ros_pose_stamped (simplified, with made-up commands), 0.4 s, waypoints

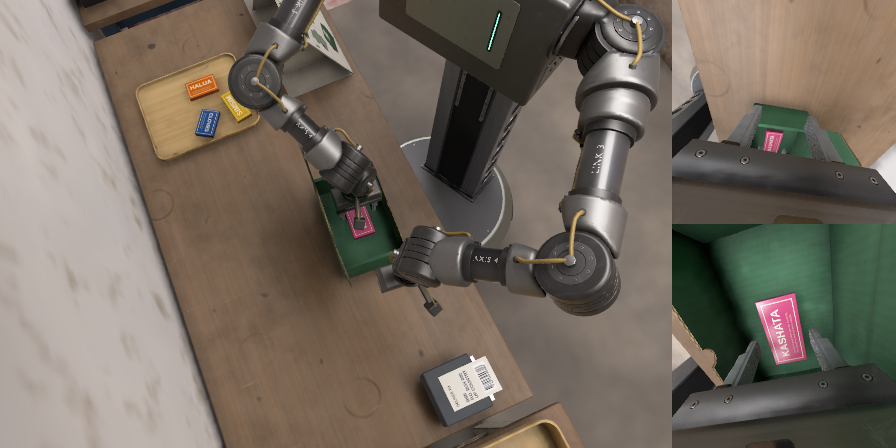R 393 -27 50, 0 1 -100, 85 -52 0, 68. L 494 171 161, 0 -16 -99, 85 -52 9, 61. Base. Camera 760 319 1325, -23 -27 -94, -65 76 -6
right_pose: {position: {x: 0.3932, y: -0.0273, z: 0.0501}, orientation: {x: -0.873, y: -0.488, z: -0.001, w: 0.003}}
right_gripper: {position: 0.0682}
left_pose: {position: {x: 0.4937, y: 0.1708, z: 0.1611}, orientation: {x: 0.871, y: 0.485, z: -0.039, w: 0.072}}
left_gripper: {position: 0.0608}
base: {forward: 0.0000, left: 0.0000, turn_left: 0.000}

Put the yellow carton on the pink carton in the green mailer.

right_pose: {position: {x: 0.3929, y: -0.0284, z: 0.0923}, orientation: {x: -0.873, y: -0.487, z: 0.001, w: 0.000}}
left_pose: {position: {x: 0.4937, y: 0.1706, z: 0.1612}, orientation: {x: 0.871, y: 0.485, z: -0.039, w: 0.072}}
base: {forward: 0.0001, left: 0.0000, turn_left: 0.000}
